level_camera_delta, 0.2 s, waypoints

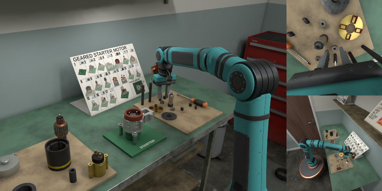R 127 597 1238, 0 100 0, -91 0 -41, 33. Base. Camera 654, 2 44 90, 100 -4 0

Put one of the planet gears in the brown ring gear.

R499520500499500500500 B500500500
